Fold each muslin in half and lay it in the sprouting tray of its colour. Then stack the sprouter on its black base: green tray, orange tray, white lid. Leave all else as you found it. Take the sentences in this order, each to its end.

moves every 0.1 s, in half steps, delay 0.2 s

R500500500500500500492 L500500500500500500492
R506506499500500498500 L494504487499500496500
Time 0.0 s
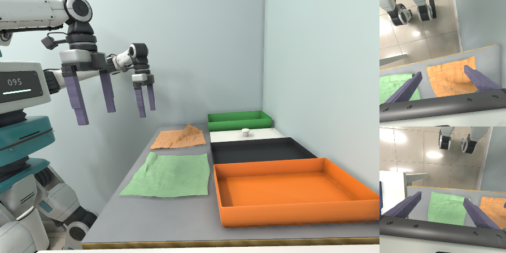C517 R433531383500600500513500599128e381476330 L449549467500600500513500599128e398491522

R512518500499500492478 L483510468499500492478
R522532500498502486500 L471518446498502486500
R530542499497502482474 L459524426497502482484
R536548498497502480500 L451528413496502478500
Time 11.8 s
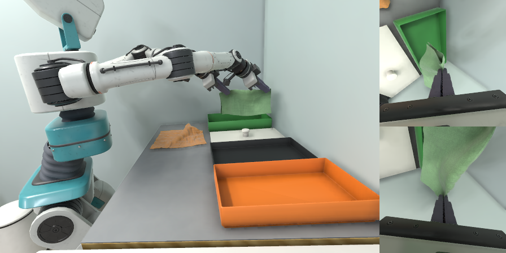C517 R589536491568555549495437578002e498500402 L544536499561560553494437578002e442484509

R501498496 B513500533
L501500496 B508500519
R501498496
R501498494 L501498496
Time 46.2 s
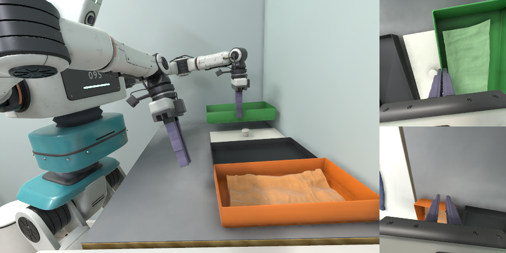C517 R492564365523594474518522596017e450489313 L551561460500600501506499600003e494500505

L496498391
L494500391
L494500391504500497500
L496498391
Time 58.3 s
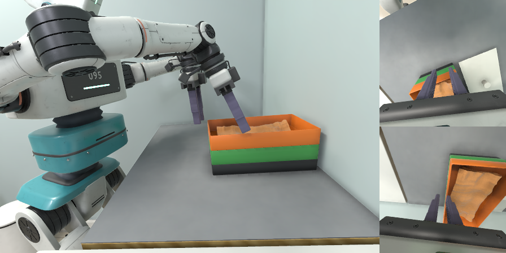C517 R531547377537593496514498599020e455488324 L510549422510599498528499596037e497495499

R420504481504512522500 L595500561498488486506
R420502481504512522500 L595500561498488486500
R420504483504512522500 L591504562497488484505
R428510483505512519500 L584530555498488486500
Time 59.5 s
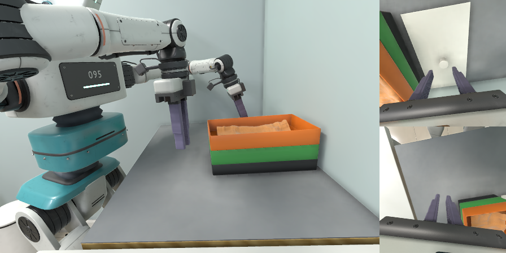C517 R491552368501600500537500593020e446490307 L557566455534594498506500600058e487504514

hold
L500500498
hold
hold
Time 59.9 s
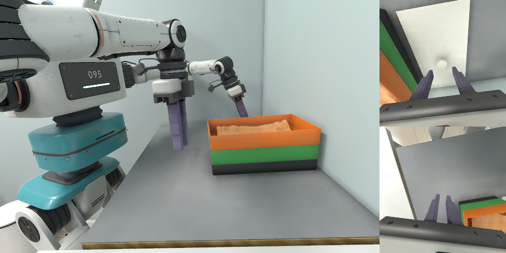C517 R490552367500600500537500593020e446490307 L558567455535594498506500600061e487505515

hold
L500514500
L500530500
L500542500
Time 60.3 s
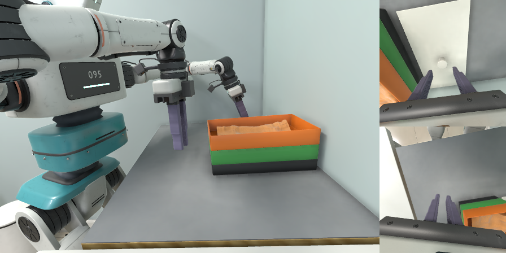C517 R490552367500600499537500593020e446490307 L558568455535594498506500600061e487505515

L500544500
L500540500
L500532500500500500460
L500518500500500500460
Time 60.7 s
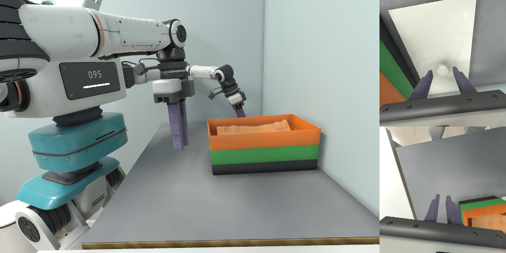C517 R490552367500600499537500593020e446490307 L558577455535594498506500600061e487507514

L500506500500498500460
hold
L500500502500500500460
L500500500500502500464
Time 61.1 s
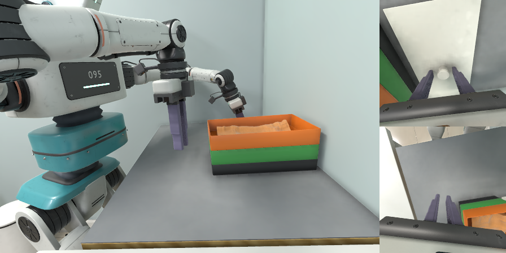C517 R490552367500600499537500593020e446490307 L558580455534594498505500600046e487508514

hold
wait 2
L500476500
L498450500
L498420500
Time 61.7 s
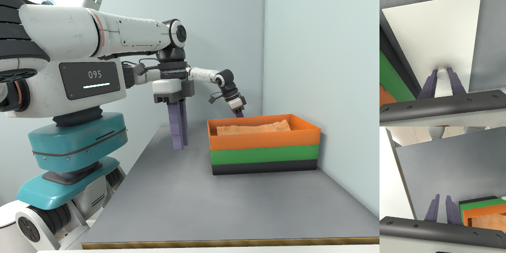C517 R490552367500600499537500593020e446490307 L558580455534594498506500600033e487508514

L498400498
L498390498
L497392496e505462491
L498398488
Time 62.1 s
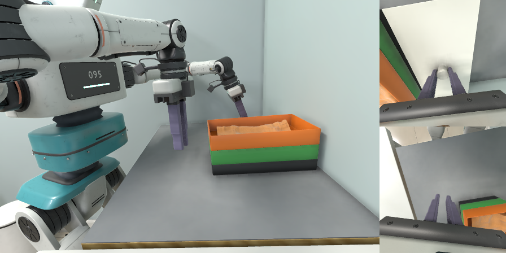C517 R490552367500600499537500593020e446490307 L558564455534594498506500600033e487504515

L495406472
L492438438498498498500
L491472408
L491492394
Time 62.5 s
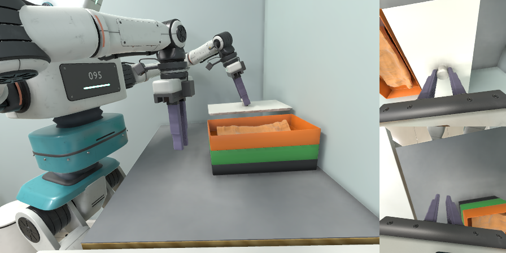C517 R490552367500600499537501593020e446490307 L557540451534594498506500600033e491496509

L490496392498500498500
L491496394
L489496394496500499500
L489494394
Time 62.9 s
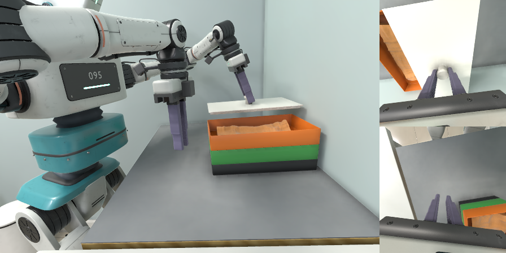C517 R490552367500600499537501593020e446490307 L555538428535594497505501600033e499493493

L490496400498500498500
L496508426498500498500
L503520457
L505516483
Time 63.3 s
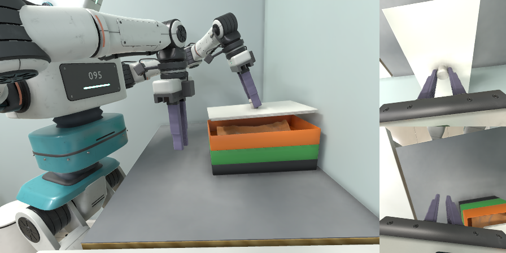C517 R490552367500600499537501593020e446490307 L553538406535593496505503600033e504492476

hold
hold
hold
L500498500
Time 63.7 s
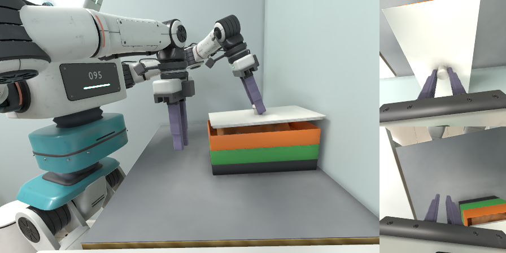C517 R490552367500600499537500593020e446490307 L554541402536593495505503600033e504493474

L500500500
L500510500500500498500
L500522502
L500524502
L500518500
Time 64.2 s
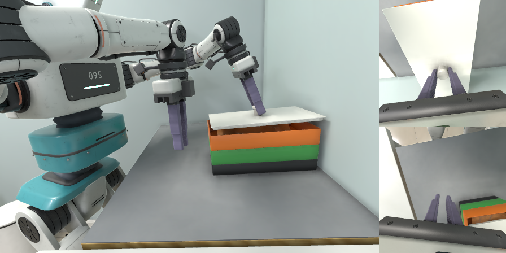C517 R490552367500600499537500593020e446490307 L554543402537593495505503600033e504494475

L497510505
L491502510
L488498512
L488498512
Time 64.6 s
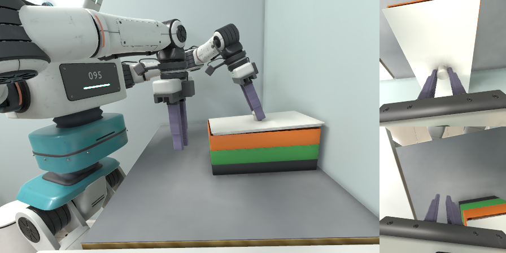C517 R490552367500600500537500593020e446490307 L553546403537593495505504600033e504495476

L493502507502500502500
L496510503505500505500
L496514499507500505500
L498512498505500503517
